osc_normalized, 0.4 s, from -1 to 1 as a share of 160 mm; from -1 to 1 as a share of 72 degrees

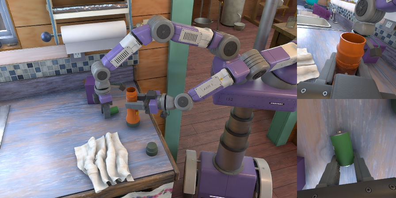R 278 -681 924, 0 0 -100, 83 56 0, 32. L 328 -550 1047, -7 -99 -13, -100 6 7, 43. Camera 1142 -346 1676, -79 -12 -59, -16 99 0

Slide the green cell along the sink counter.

[0.000, 0.000, 0.000, 0.000, 0.000, 0.000, 1.00, 0.004, 0.001, -0.042, 0.002, -0.041, 0.002, 0.30]
